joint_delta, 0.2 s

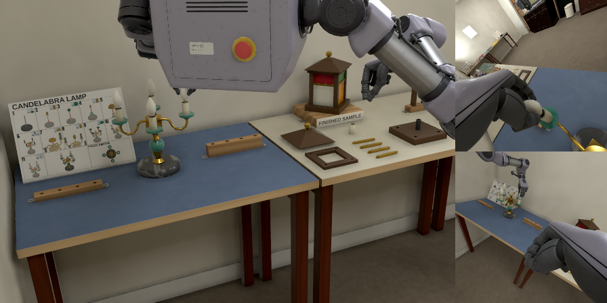R joints 4 47 129 83 -83 -6, 395 -256 376, -21 25 -94, 66 75 5, 0, tips 15 41 124, 21 52 125, 5 49 125, -12 41 60, -27 39 55. L joints 58 22 35 48 -101 -97, 603 397 294, 0 0 -100, -10 99 0, 25, tips 15 -27 124, 22 -67 125, 5 -67 125, -12 -43 56, -28 -40 51. Torso joints 710. Base. Camera -1037 -350 831, 86 31 -40, 32 -95 -5

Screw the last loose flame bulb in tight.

Rt501504499i500498499m500500499r500500500l500500500 L497500507502500505485t500498500i500501499m500501499r500501500l500501501
